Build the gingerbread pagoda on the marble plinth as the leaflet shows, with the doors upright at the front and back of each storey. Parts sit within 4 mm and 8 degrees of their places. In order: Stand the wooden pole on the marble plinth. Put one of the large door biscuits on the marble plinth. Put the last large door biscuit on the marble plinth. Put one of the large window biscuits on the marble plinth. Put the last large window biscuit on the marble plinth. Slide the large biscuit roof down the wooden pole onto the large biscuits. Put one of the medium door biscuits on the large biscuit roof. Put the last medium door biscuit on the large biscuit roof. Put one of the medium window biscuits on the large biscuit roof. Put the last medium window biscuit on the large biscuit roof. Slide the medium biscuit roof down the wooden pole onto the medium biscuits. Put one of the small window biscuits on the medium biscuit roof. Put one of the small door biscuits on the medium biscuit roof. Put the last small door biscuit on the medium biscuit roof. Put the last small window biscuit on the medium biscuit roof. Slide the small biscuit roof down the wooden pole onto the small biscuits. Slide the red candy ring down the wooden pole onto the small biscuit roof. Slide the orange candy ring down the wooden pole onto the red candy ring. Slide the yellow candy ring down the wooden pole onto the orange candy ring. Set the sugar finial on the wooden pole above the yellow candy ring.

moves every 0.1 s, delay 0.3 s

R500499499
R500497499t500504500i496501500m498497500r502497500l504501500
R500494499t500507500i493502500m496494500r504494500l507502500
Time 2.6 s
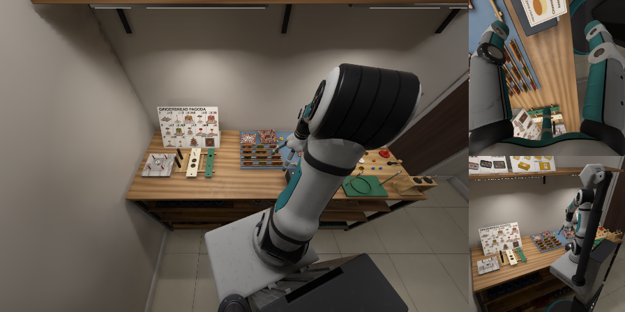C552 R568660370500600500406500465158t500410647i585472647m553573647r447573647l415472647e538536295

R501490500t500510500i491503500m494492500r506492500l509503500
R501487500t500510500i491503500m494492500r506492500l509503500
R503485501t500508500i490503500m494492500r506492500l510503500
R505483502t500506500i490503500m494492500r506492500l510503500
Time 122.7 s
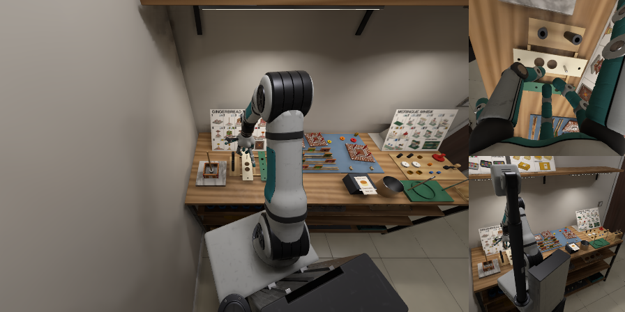C552 R515683398494600501562503579020t500482647i612463629m511515646r489515647l388464629e526550325

R553500506504468495500
R553501506504469495500
R553501505503469494500
R553501505503469493500
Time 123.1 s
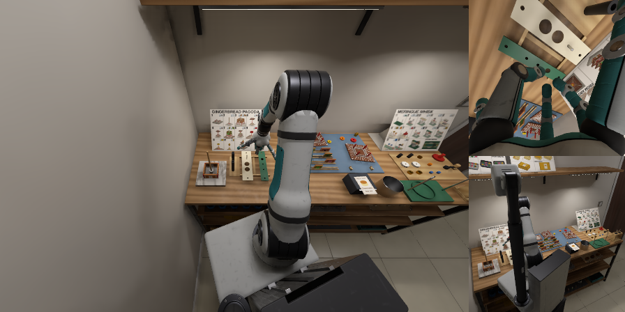C552 R537683401497600506520495598020t500482647i612463629m511515646r489515647l388464629e534550325

R553502505502469493500
R553503505502469493500
R552504504501469492500
R552504504501469492500
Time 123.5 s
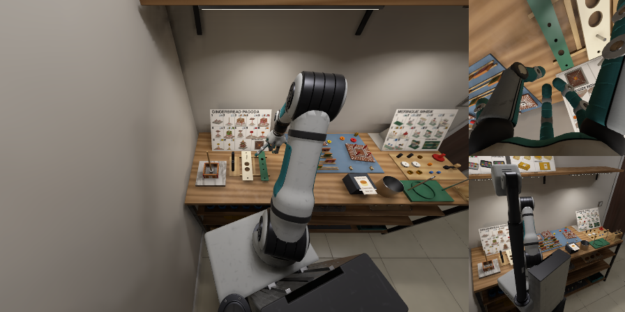C552 R560684404501599510474491596020t500482647i612463629m511515646r489515647l388464629e543552326

R552505505500469492500
R552504506500469491500
R551504506499469491500
R550504506498469491500
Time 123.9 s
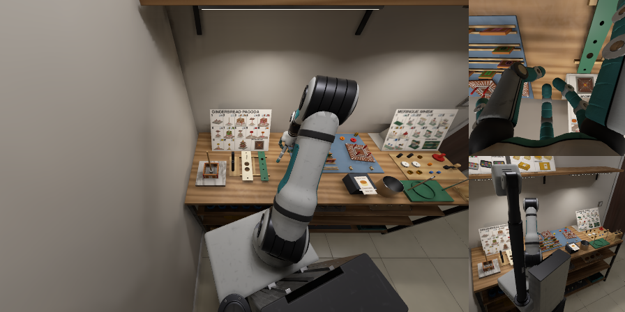C552 R582686407506599513433494574020t500482647i612463629m511515646r489515647l388464629e552556328

R550505507498470491500
R550505508497470491500
R548504508497470491500
R547504508497471491500
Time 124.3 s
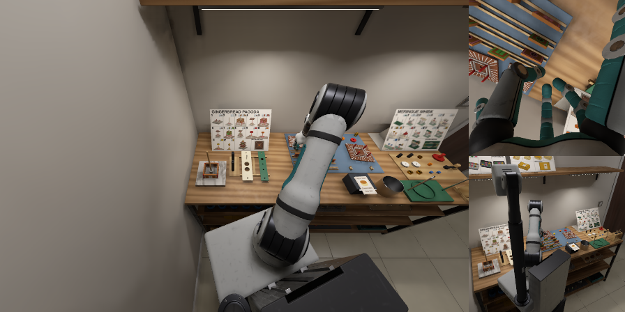C552 R602688410511598515409504542020t500482647i612463629m511515646r489515647l388464629e559561330

R545504508496472491500
R543504508496473492500
R541503508496474492500
R540503507496475492500
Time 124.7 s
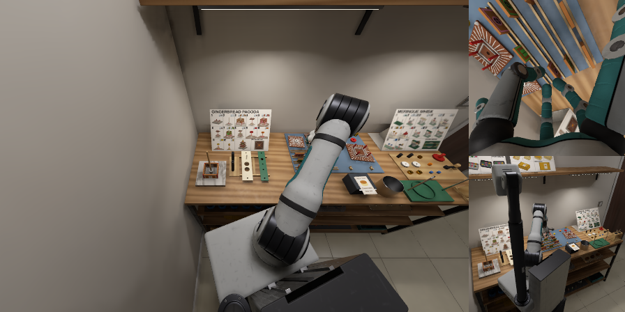C552 R625691414516597516402518493020t500482647i612463629m511515646r489515647l388464629e570573334

R536502507496477493500
R531502506496481494500
R519501503498488496500
R507500500
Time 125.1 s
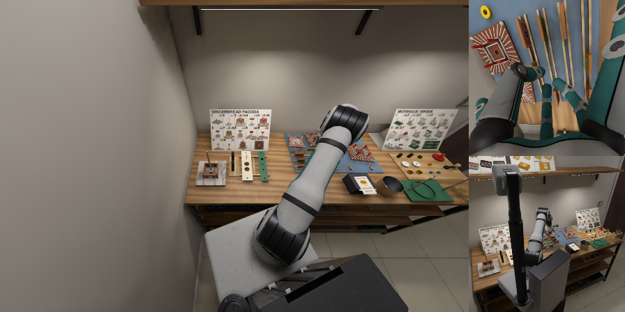C552 R643693418521596516414526456020t500482647i612463629m511515646r489515647l388464629e577584336

hold
hold
hold
hold
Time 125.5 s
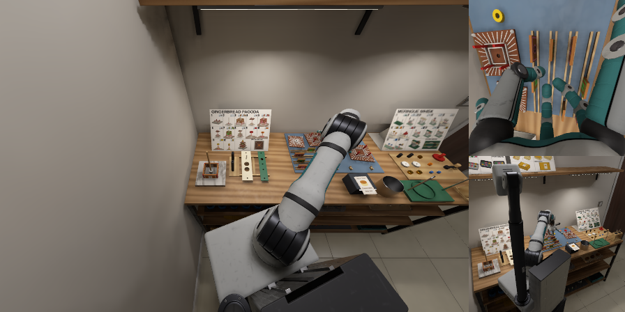C552 R650694419522596517423528443020t500482647i612463629m511515646r489515647l388464629e579588337

R499498499
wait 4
B499499500
B499497500
B498494500
B497492500
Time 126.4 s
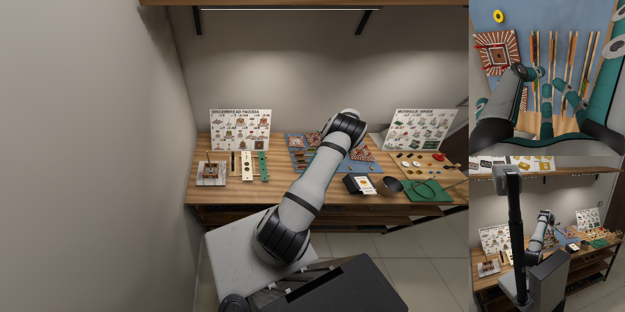C552 R650693419522596517423528443020t500482647i612463629m511515646r489515647l388464629e579588337

B497492500
R499498498 B497491500
B496491500
B496491500
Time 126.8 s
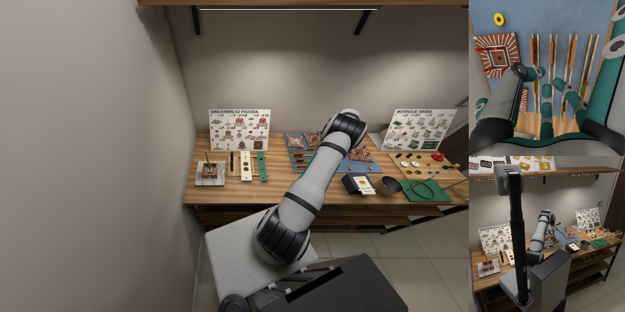C552 R650694419522596517423528443020t500482647i612463629m511515646r489515647l388464629e580588337

B497492500
B498492500
B498494500
B498496500
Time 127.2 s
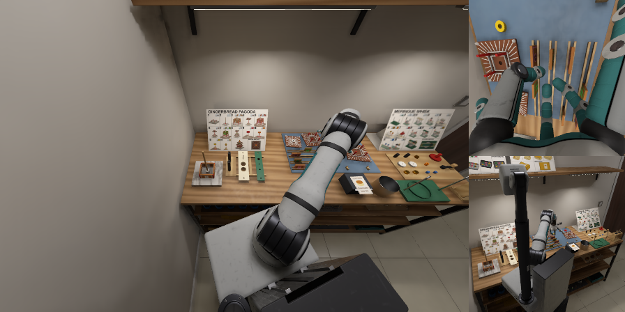C552 R650693419522596517423528443020t500482647i612463629m511515646r489515647l388464629e579587337

hold
hold
hold
B500499500
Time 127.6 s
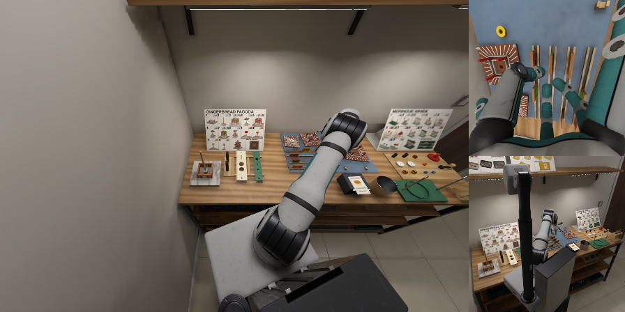C552 R649694419522596517423528443020t500482647i612463629m511515646r489515647l388464629e579587337

hold
B499498500
hold
B499498500
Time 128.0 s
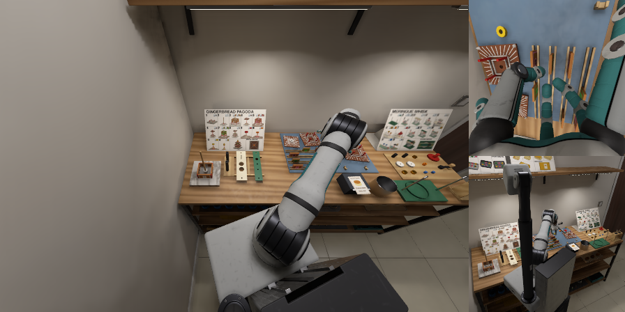C552 R650693419522596517423528443020t500482647i612463629m511515646r489515647l388464629e579587337

B499497500
B499497500
B499497500
B499497500
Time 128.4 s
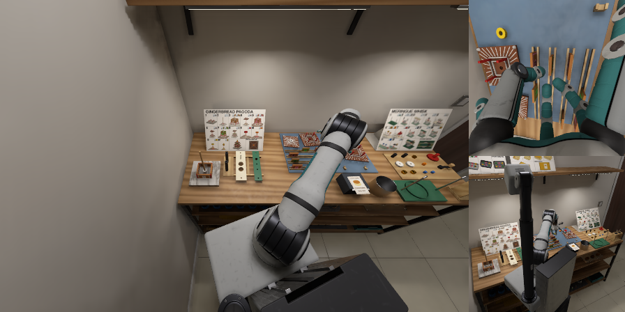C552 R650693419522596517423528443020t500482647i612463629m511515646r489515647l388464629e579587337

B499496500
B499496500
B498496500
B498496500
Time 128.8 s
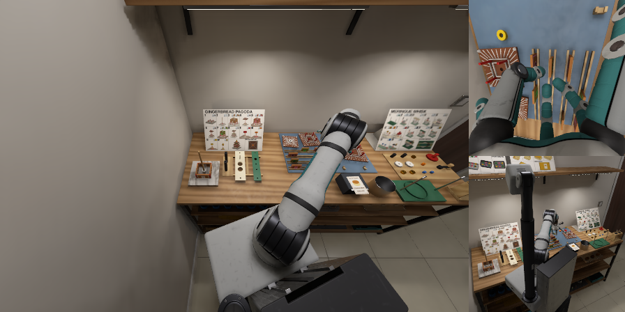C552 R650693419522596517423528443020t500482647i612463629m511515646r489515647l388464629e579587337

B498496500
B498495500
B498495500
B498495501
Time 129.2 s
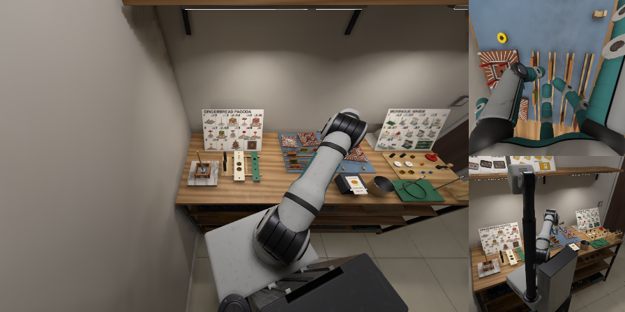C552 R650693419522596517423528443020t500482647i612463629m511515646r489515647l388464629e579587337

B498495500
B498495500
B498495500
B498495500
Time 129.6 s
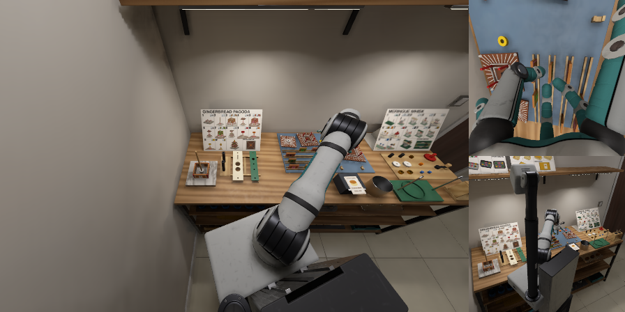C552 R650693419522596517423528443020t500482647i612463629m511515646r489515647l388464629e579587337

B498495500
B499495500
B498494500
B498494500
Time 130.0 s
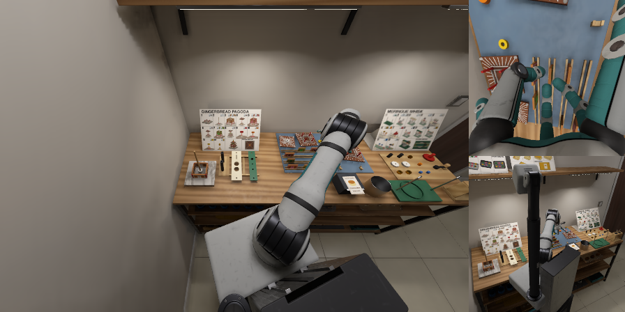C552 R650693419522596517423528443020t500482647i612463629m511515646r489515647l388464629e579587337

B498495500
B498496500
B498495500
B498495500
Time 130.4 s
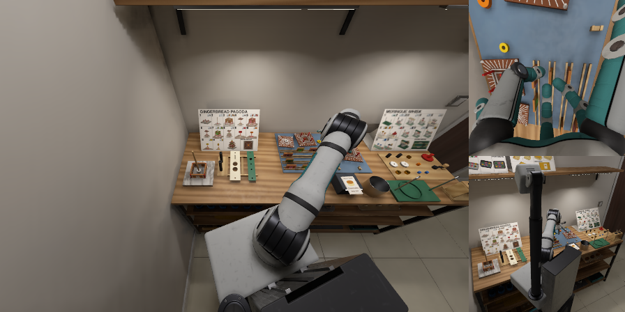C552 R650693419522596517423528443020t500482647i612463629m511515646r489515647l388464629e579588337

B499496500
B499496500
B498496500
B498496500
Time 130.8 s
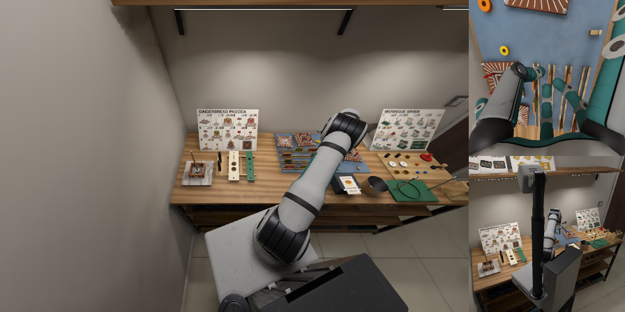C552 R650693419522596517423528443020t500482647i612463629m511515646r489515647l388464629e579588337

B499496500
B499497500
B499497500
B499497500
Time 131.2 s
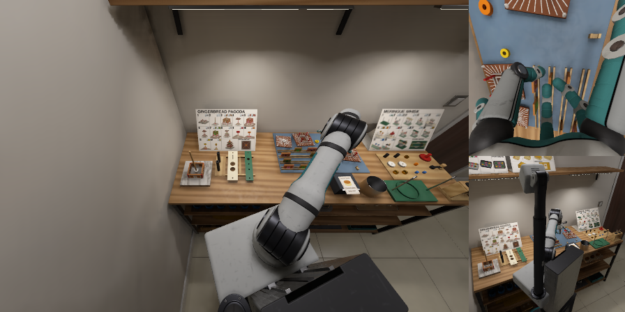C552 R650693419522596517423528443020t500482647i612463629m511515646r489515647l388464629e579587337

hold
B499498500
hold
B499498500
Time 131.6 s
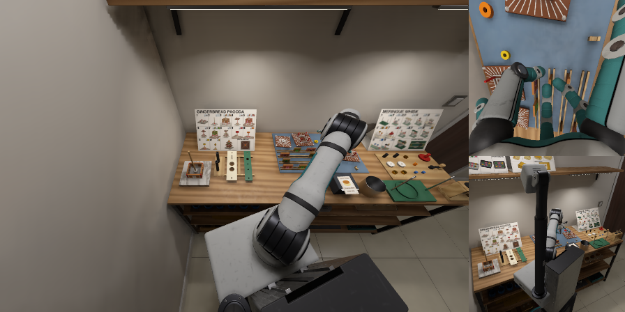C552 R650693419522596517423528443020t500482647i612463629m511515646r489515647l388464629e579587337

hold
hold
hold
hold
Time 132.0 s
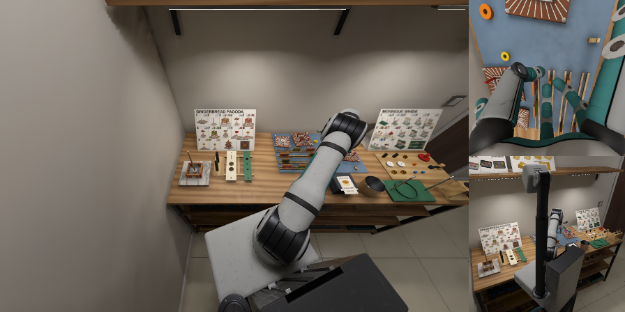C552 R650693419522596517423528443020t500482647i612463629m511515646r489515647l388464629e579587337

B499498500
B499496500
B498495501
B498494500
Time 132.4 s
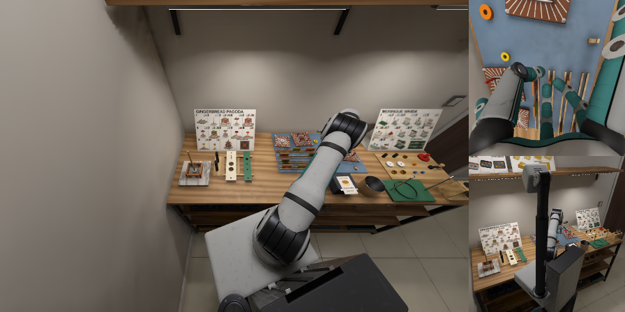C552 R650693419522596517423528443020t500482647i612463629m511515646r489515647l388464629e579587337

B497493500
B497492500
B496491500
B496490500
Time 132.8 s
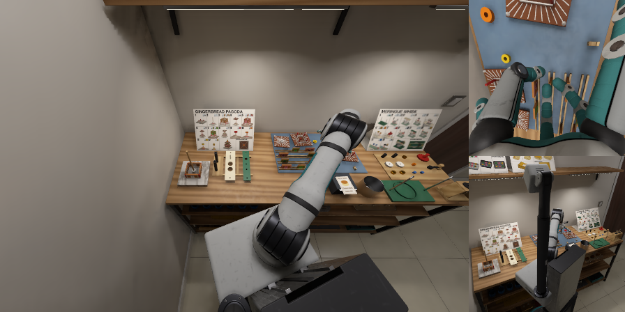C552 R650693419522596517423528443020t500482647i612463629m511515646r489515647l388464629e580587337

B496490500
B497490500
B497491500
B497491500
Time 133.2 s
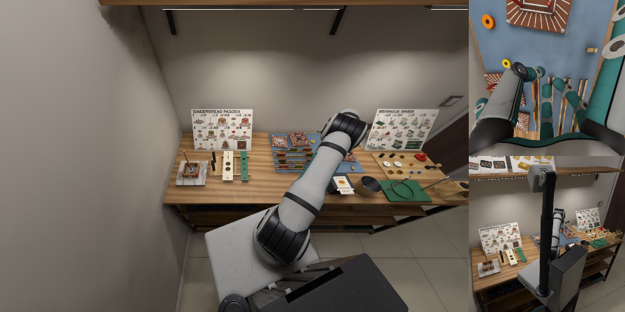C552 R650693419522596517423528443020t500482647i612463629m511515646r489515647l388464629e580588337

B497492500
B497493500
B498495500
B498496500
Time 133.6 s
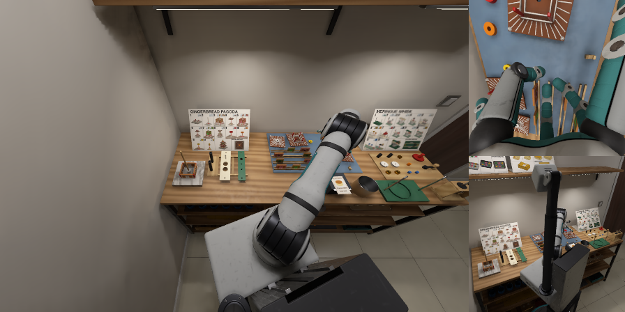C552 R650693419522596517423528443020t500482647i612463629m511515646r489515647l388464629e579587337

hold
B499498500
B497492500
B493482501
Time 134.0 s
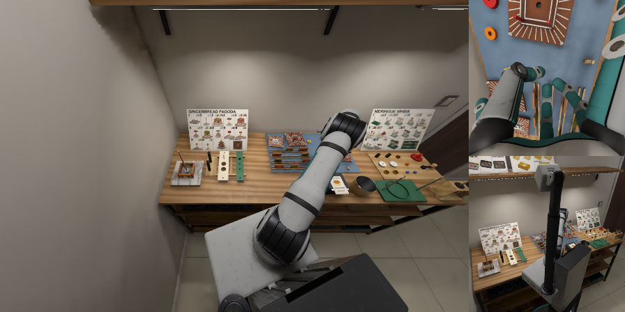C552 R650693419522596517423528443020t500482647i612463629m511515646r489515647l388464629e579587337

B489472501
B487466500
B488467500
B490474500
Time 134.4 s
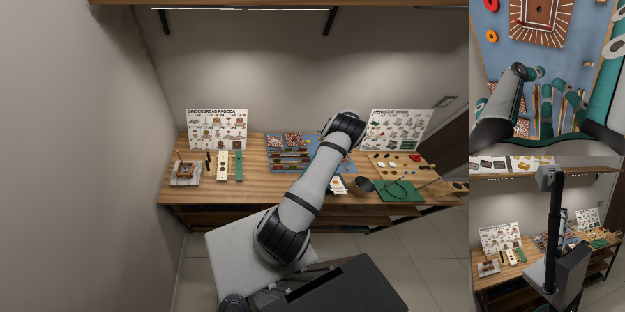C552 R651693419523596517423528443020t500482647i612463629m511515646r489515647l388464629e583587337

B495486500
hold
hold
hold
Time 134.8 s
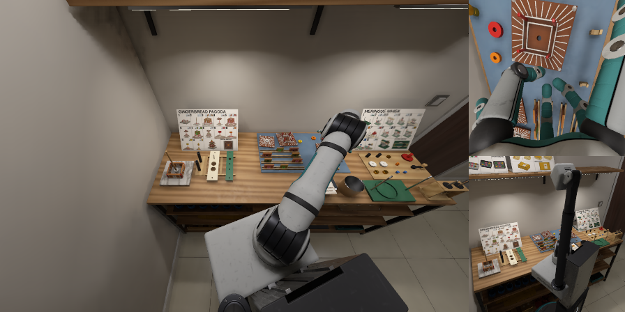C553 R649694419522596517422528443020t500482647i612463629m511515646r489515647l388464629e578587337

hold
hold
hold
hold
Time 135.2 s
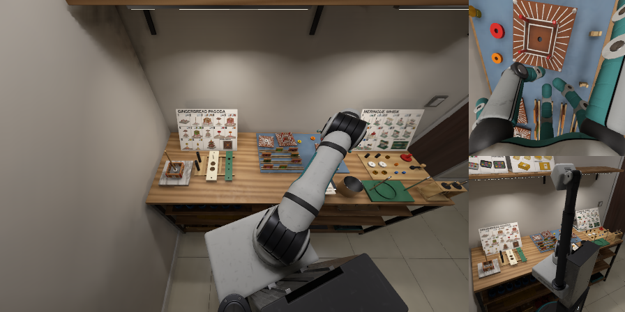C552 R650693419523596517423528443020t500482647i612463629m511515646r489515647l388464629e580587337

hold
hold
hold
R500485498t500498500m501502501r499502500
